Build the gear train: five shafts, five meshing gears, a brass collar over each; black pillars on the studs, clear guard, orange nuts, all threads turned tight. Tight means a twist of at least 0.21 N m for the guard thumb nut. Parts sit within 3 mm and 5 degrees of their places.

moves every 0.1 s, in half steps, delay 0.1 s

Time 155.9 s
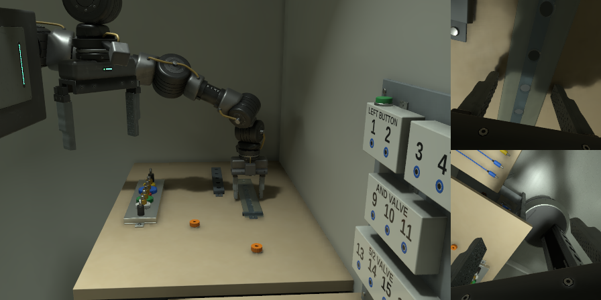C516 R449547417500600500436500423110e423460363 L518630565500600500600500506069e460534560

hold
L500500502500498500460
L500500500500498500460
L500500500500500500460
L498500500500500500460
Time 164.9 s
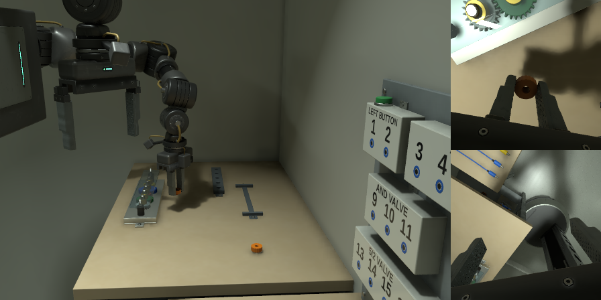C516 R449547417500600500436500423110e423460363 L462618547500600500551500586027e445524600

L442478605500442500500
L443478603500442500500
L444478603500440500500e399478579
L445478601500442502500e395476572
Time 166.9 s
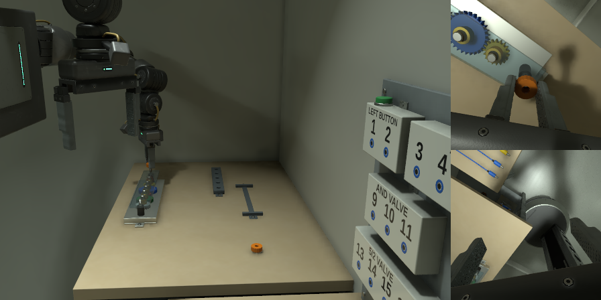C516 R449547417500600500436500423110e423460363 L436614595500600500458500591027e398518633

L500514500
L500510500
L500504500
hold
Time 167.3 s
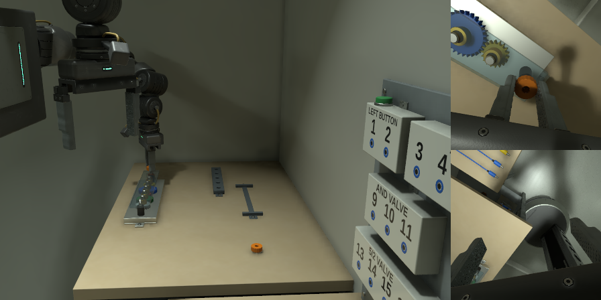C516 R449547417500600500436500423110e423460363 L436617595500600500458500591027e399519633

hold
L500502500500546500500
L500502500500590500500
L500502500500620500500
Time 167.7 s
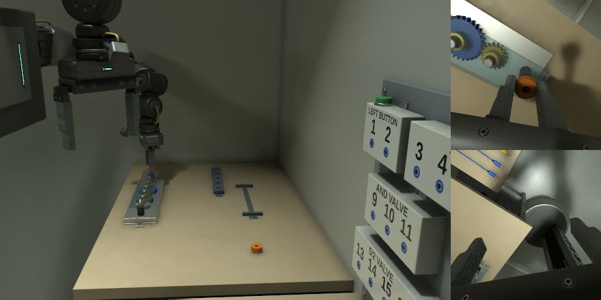C516 R449547417500600500436500423110e423460363 L436617595500600500473500596027e399519633

L500502500500624500500
L500502500500624500500
L500502500500624500500e502496500
L500502500500624500500
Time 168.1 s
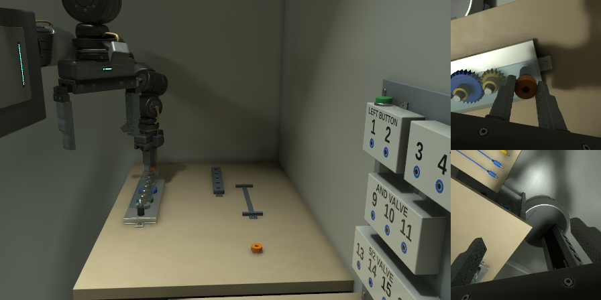C516 R449547417500600500436500423110e423460363 L436617595500600500550500587027e399519633

L500502500500624500500
L500502500500624500500
L500502500500626500500
L500502500500626500500
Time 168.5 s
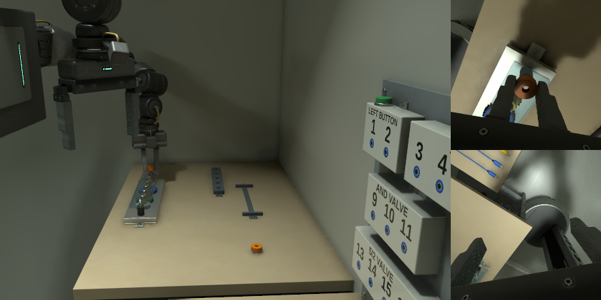C516 R449547417500600500436500423110e423460363 L436617595500600500597500523027e399519633

L500502500500624500500e502496500
L500502500500624500500
L500502500500624500500
L500502500500624500500
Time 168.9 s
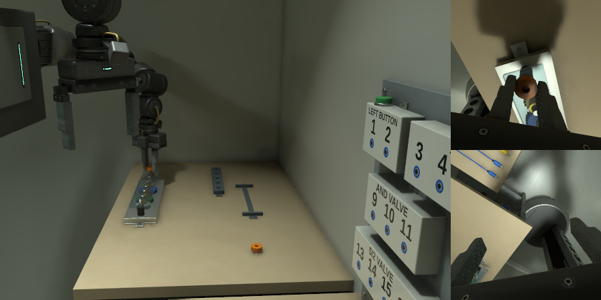C516 R449547417500600500436500423110e423460363 L436617595500600500584500446027e399518633

L500502500500624500500
L500502500500624500500e504496499
L500502500500624500500
L500502500500624500500
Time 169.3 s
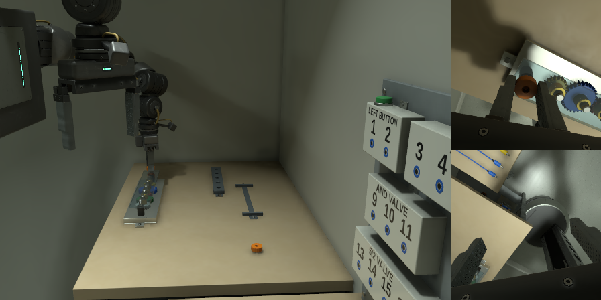C516 R449547417500600500436500423110e423460363 L436617595500600500519500402027e399518633

L500502500500626500500
L500502500500624500500
L500502500500624500500
L500502500500624500500
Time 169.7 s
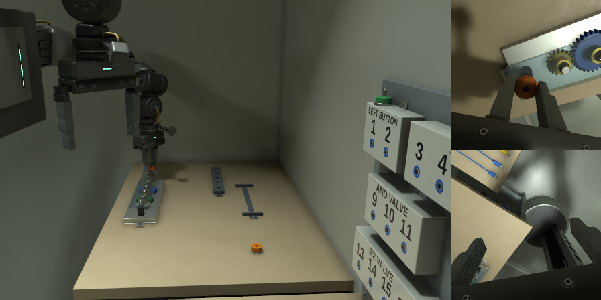C516 R449547417500600500436500423110e423460363 L436617595500600500442500419027e399518633

L500502500500624500500e504494499
L500502500500624500500
L500502500500622500500
L500502500500622500500
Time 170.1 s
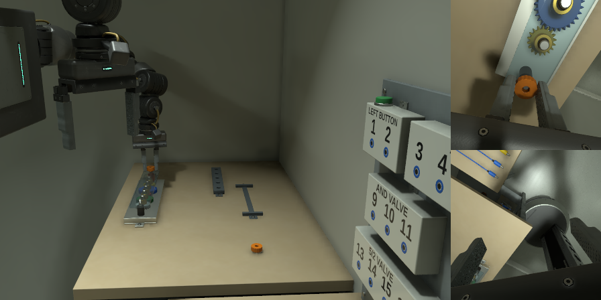C516 R449547417500600500436500423110e423460363 L436617595500600500401500486027e400518633

L500502500500616500510
L500502500500578500500
L500502500500536500500
hold
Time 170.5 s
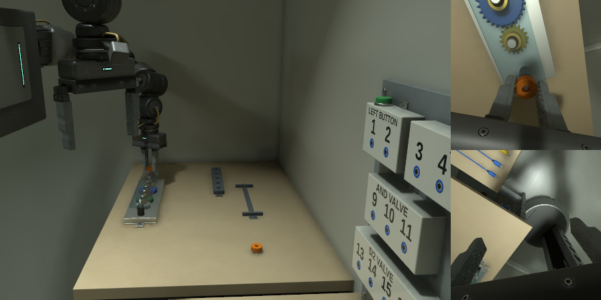C516 R449547417500600500436500423110e423460363 L436617595500600500412500548035e399518633

L500500500500494500500
L500500500500456500500
L500500500500414500500
L500500500500386500500
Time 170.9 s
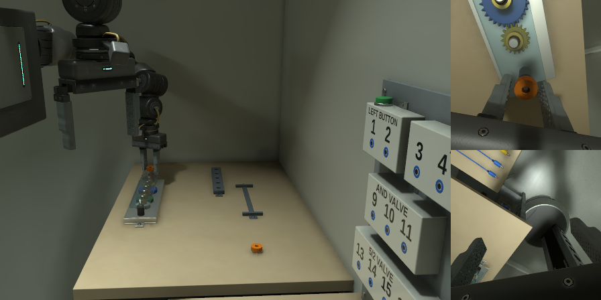C516 R449547417500600500436500423110e423460363 L436618595500600500406500535037e399518633

L500500500500382500500e502496500
L500500500500382500500
L500498500500380500500
L498498500500380500500
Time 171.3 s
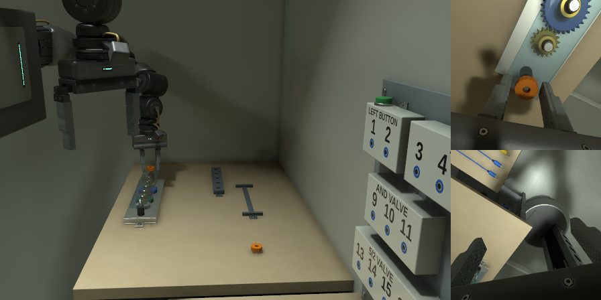C516 R449547417500600500436499423110e423460363 L436618595500600500409500459037e400518633

L498500500500382500500
L500500500500382500500
L500500500500382500500
L500500500500380500500e504494499
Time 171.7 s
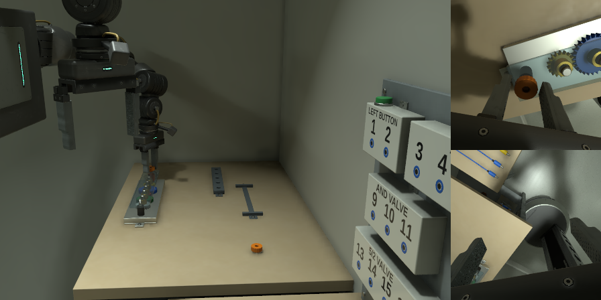C516 R449547417500600500436500423110e423460363 L436618595500600500464500407037e399518633

L500500500500380500500
L500500500500382500500
L500500498500380500500
L500500500500382500500
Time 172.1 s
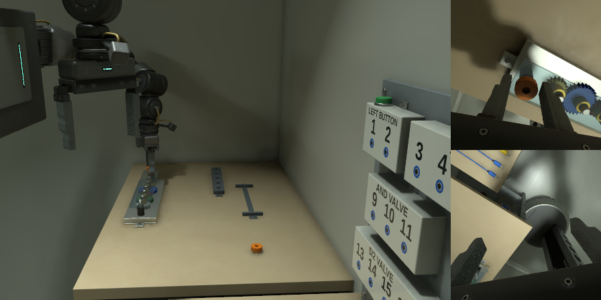C516 R449547417500600500436500423110e423460363 L436618595500600500540500408037e399518633

L500498500500382500500
L500500500500380500500
L500500500500380500500
L500500500500382500500
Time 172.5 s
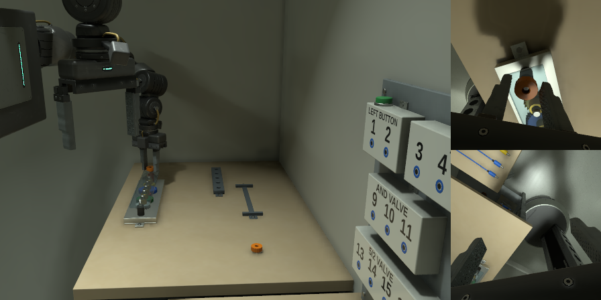C516 R449547417500600500436500423110e423460363 L436618595501600500593499463037e399519633

L498500500500382502500
L500500500500382502500e504498499
L500500500500380500500
L500498500500382500500
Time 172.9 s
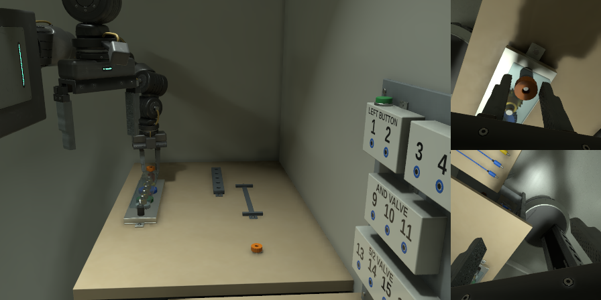C516 R449547417500600500436500423110e423460363 L436618595500600500592500539037e399519633

L498500500500382500500
L500500500500382500500
L500500500500380500500e504496499
L500500500500380500500
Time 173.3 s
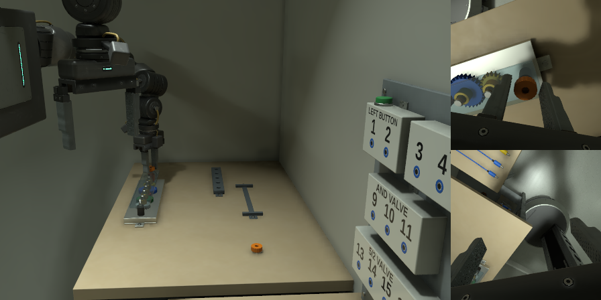C516 R449547417500600500436500423110e423460363 L436618595500600500538500593037e398519633

L500498498500382500500
L500500500500382500500
L500500500500388500500
L500500500500424500500
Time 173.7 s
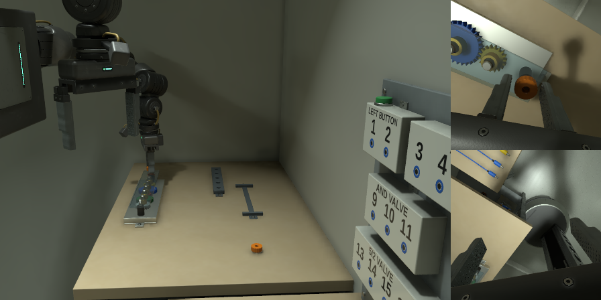C516 R449547417500600500436500423110e423460363 L436618595500600500462500592037e399519633

L500500500500464500500
hold
L500500500500500500463
hold
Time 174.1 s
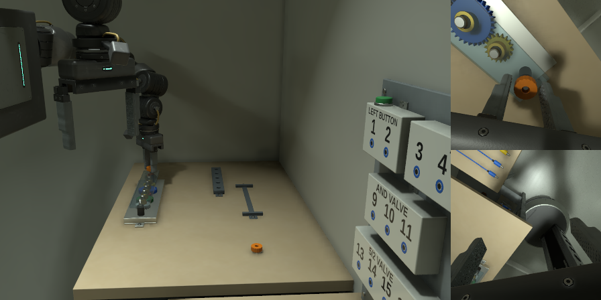C516 R449547417500600500436500423110e423460363 L436618595500600500440500580037e399519633

hold
hold
hold
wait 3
L498500500500544500500
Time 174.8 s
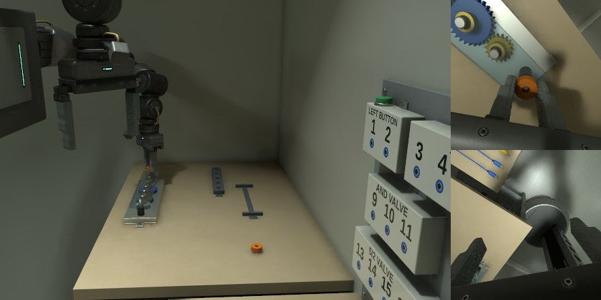C516 R449547417500600500436500423110e423460363 L436618595500600500441500580027e399519633

L498500500500586500500
L498500500500616500500
L498500500500620500500e500494502
L498500500500620500500
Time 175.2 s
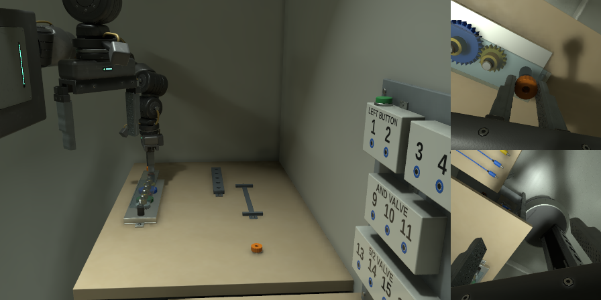C516 R449547417500600500436499423110e423460363 L436618595500600500480500598027e399519633

L498500500500620502500
L498500500500620502500
L500500502500620500500
L500500502500618500500
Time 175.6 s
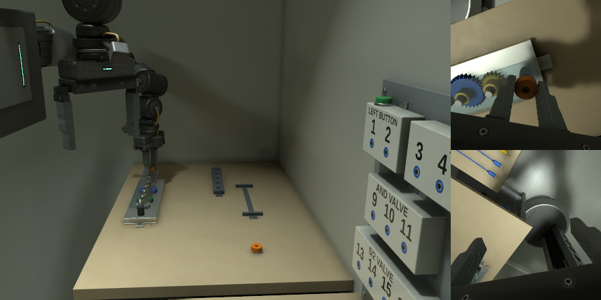C516 R449547417500600500436500423110e423460363 L436618595500600500556500583027e399519633

L500500502500620500500
L500500502500618500500e502494500
L500500502500618500500
L500500502502618500500
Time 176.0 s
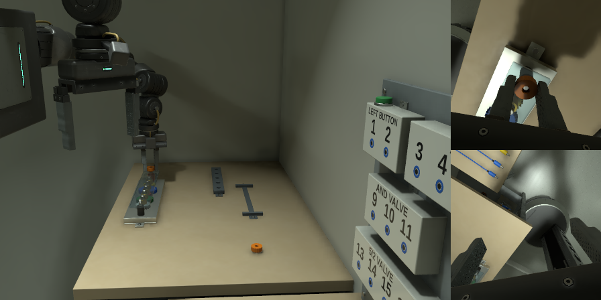C516 R449547417500600500436500423110e423460363 L436618595500600500598500519027e399519633

L500500502502620500500
L500500502500620500500
L500500502500620500500
L500500502500618500500
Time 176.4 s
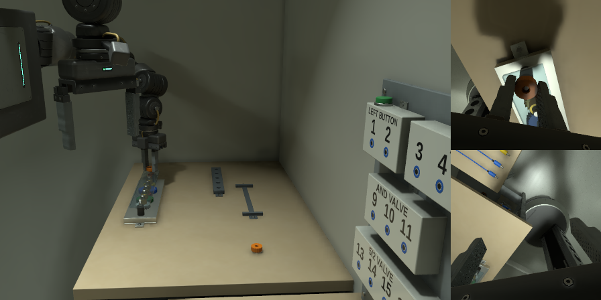C516 R449547417500600500436500423110e423460363 L436618595500600500583500445027e399519633

L500500502500620500500e504494499
L502500500500620500500
L502500500500618500500
L502500500500618500500
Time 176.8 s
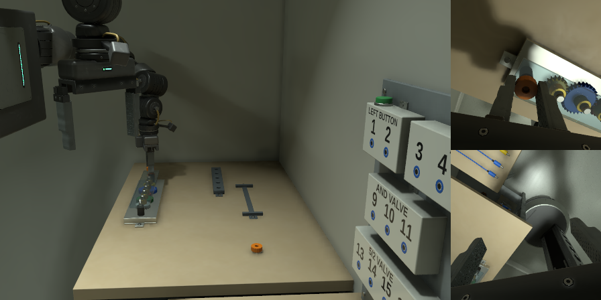C516 R449547417500600500436500423110e423460363 L436618595500600500520500402027e399518633

L502500500500620498500
L500500500500620498500
L500500500500620500500
L500500500500620500500e504494499
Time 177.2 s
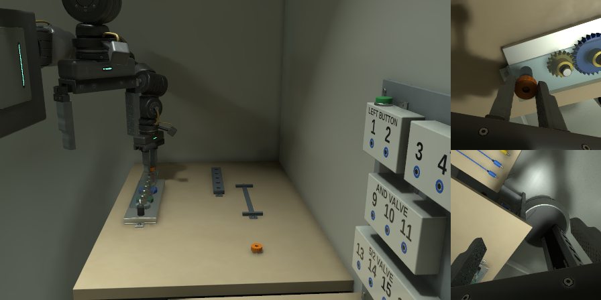C516 R449547417500600500436500423110e423460363 L436618595500600500446500416027e399518633

L500500500500618500500
L500500500500618500500
L500500500500620500500
L500500500500620500500
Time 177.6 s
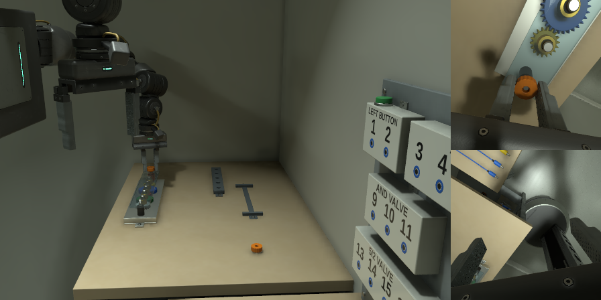C516 R449547417500600500436500423110e423460363 L436618595500600500402500478027e400518633

L500500500500614500510
L500500500500576500500
L500500500500536500500
hold
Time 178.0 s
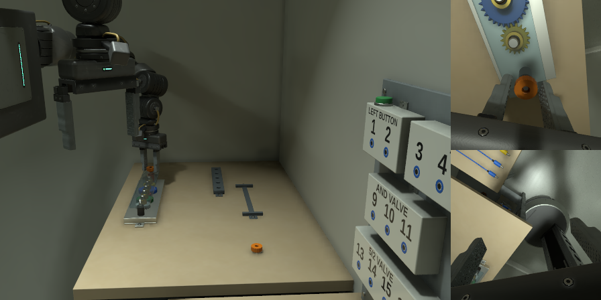C516 R449547417500600500436500423110e423460363 L436618595500600500411500546037e399518633

L500500500500492500500
L500500500500456500500
L500500500500414500500e502496500
L500500500500388500500
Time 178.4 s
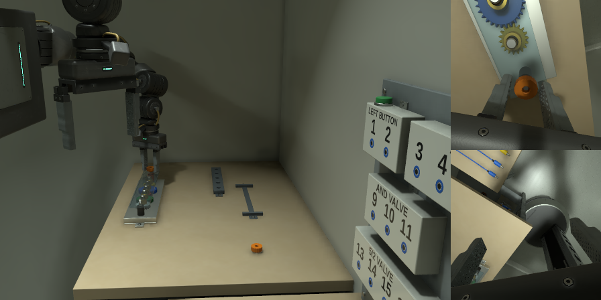C516 R449547417500600500436500423110e423460363 L436618595500600500409500541037e399518633

L500498498500382500500
L498500500500380500500
L498500500500382500500
L500500500500380500500
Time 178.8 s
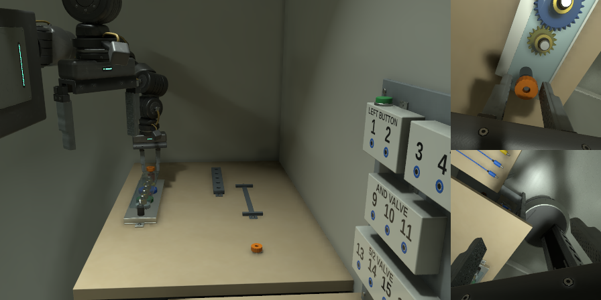C516 R449547417500600500436500423110e423460363 L436618595500600500405500468037e400518633

L500500500500380500500
L500500500500382500500e504494499
L500500500500382500500
L500498498500380500500
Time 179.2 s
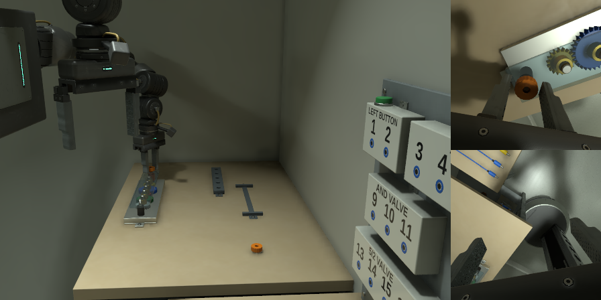C516 R449547417500600500436500423110e423460363 L436618596500600500455500411037e399518633

L498500500500380500500
L498500500500380500500
L500500500500380500500
L500500500500382500500
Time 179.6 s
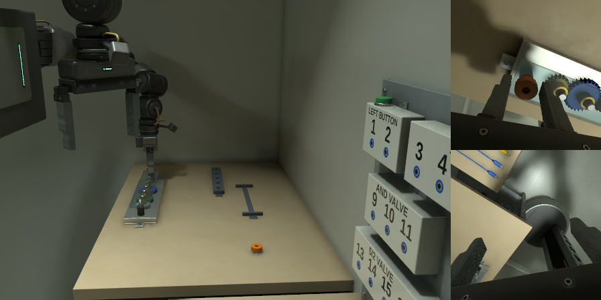C516 R449547417500600500436500423110e423460363 L436618595500600500531500405037e399518633

L500500500500382500500
L500500500500380500500
L500498500500380500500e504494499
L500498500500380500500
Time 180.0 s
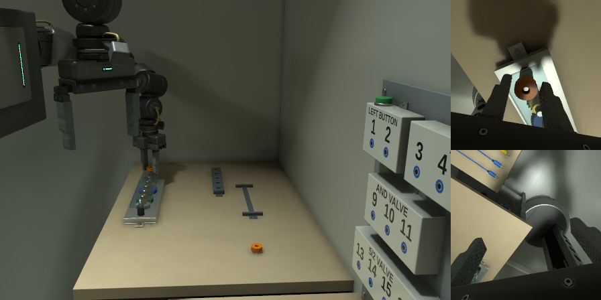C516 R449547417500600500436500423110e423460363 L436618595500600500589499454037e399519633

L500498498500380500500
L500500500500380502500
L500500500500382502500
L500500500500380500500
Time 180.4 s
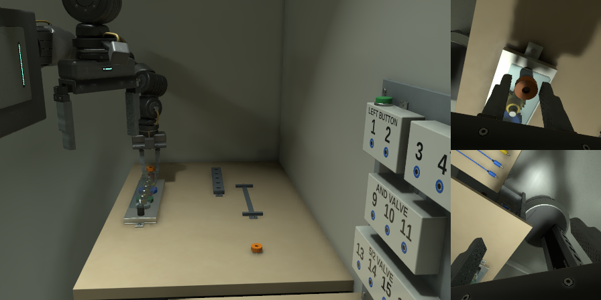C516 R449547417500600500436500423110e423460363 L436618595500600500595500530037e399518633

L500500500500380500500
L498500500500380500500
L500500500500382500500
L498500500500382500500e504494499
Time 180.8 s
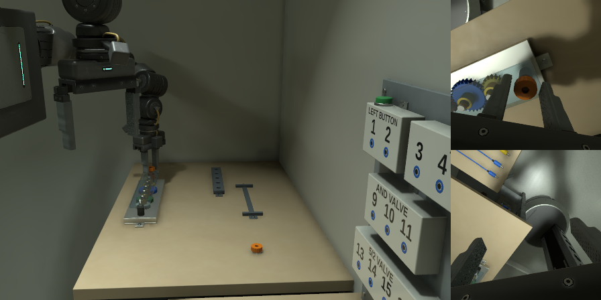C516 R449547417500600500436500423110e423460363 L436618595500600500546500589037e399519633

L500500500500380500500
L502498500500380500500
L500500500500388500500
L500500500500424500500
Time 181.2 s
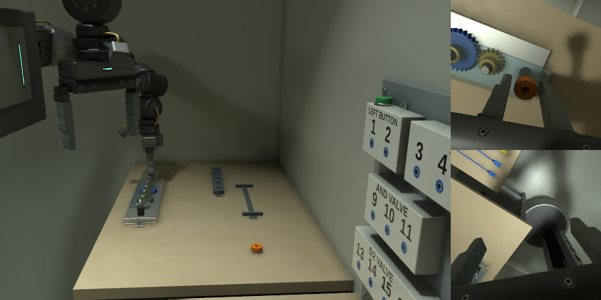C516 R449547417500600500436500423110e423460363 L436618595500600500471500596037e399519633

L498500500500464500500
hold
L500500500500500500463
hold
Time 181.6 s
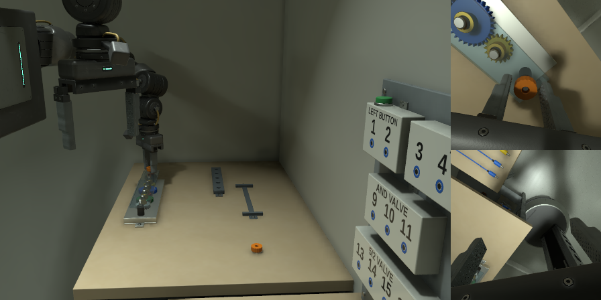C516 R449547417500600500436500423110e423460363 L436618595500600500440500580037e399519633

hold
hold
hold
hold
L500500500500544500500
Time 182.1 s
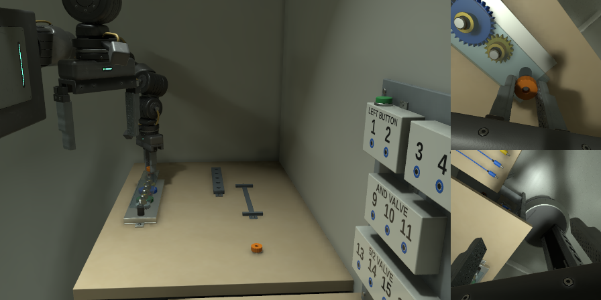C516 R449547417500600500436500423110e423460363 L436618595500600500441500581027e399519633

L500500500500586500500
L500500500500616500500
L500500500500618500500
L500500500500620500500
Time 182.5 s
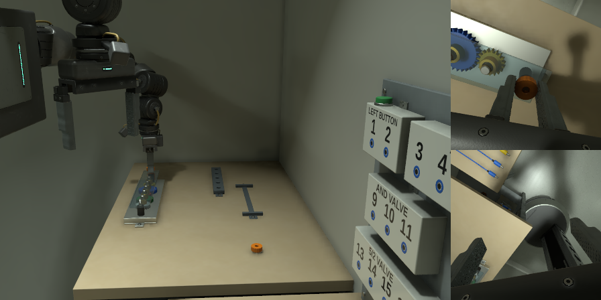C516 R449547417500600500436500423110e423460363 L436618595500600500490500600027e399519633

L500500500500620500500
L500500500500620500500e504494499
L500500500500620500500
L500500500500618500500
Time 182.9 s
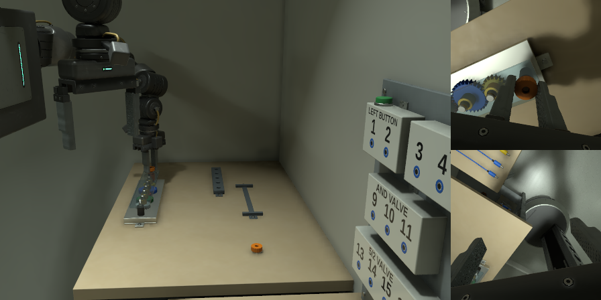C516 R449547417500600500436500423110e423460363 L436618595500600500563500577027e399519633

L500500500500620500500
L500500500500618500500
L500500500500620500500
L500500500500618500500
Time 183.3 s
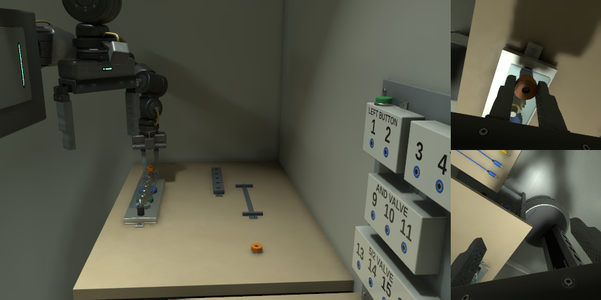C516 R449547417500600500436500423110e423460363 L436618595500600500599500510027e399519633

L500500500500620500500e504494499
L500500500500620500500
L500500500500620500500
L500500500500618500500
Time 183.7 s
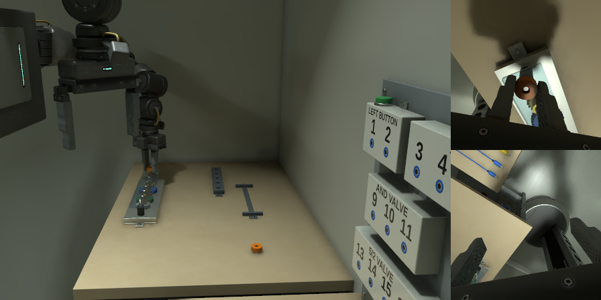C516 R449547417500600500436500423110e423460363 L436618595500600500578500437027e399518633

L500500500500618500500
L500500500500620500500
L500500500500620500500
L500500500500620500500
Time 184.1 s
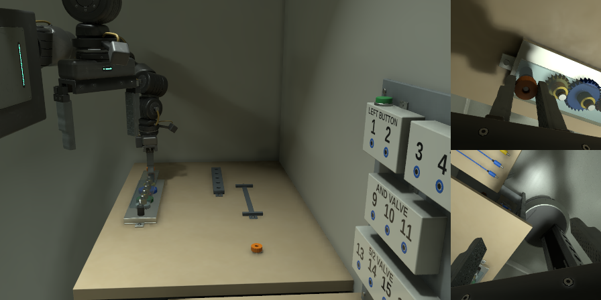C516 R449547417500600500436500423110e423460363 L436618595500600500511500401027e399519633

L500500500500618500500e504494499
L500500500500620500500
L500500500500620500500
L500500500500620500500
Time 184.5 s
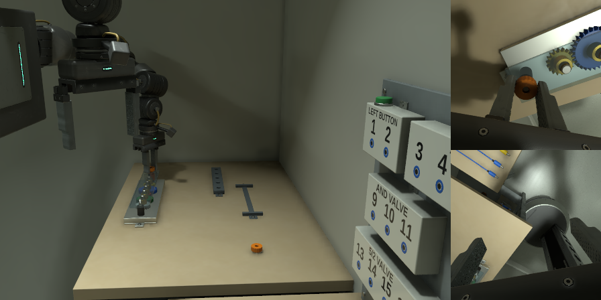C516 R449547417500600500436500423110e423460363 L436618595500600500438500421027e400518633

L500500500500618500500
L500500500500618500500
L500500500500620500500
L500500500500620500500e504494499
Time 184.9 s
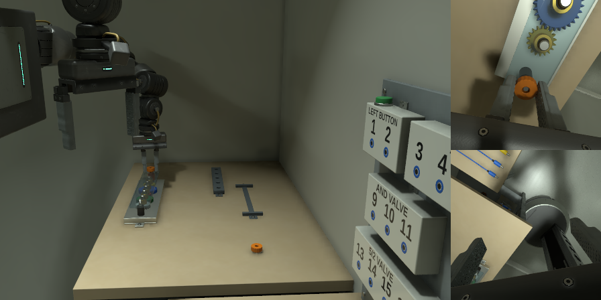C516 R449547417500600500436500423110e423460363 L436618595500600500401500488027e400518633

L500500500500612500510
L500500500500574500500
L500500500500534500500
hold
